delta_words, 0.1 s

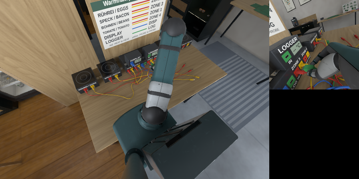R 167 699 619, -40 50 77, 89 0 46, 5, tips 12 32 125, 16 59 126, 6 45 63. Base. Head -31 62. Camera 1579, 0 88 47, 100 0 0

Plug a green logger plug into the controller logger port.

R left 25 down 4 near 3 ccw 3 close 5t504512497i502487496m500500500 B500500500 E500500
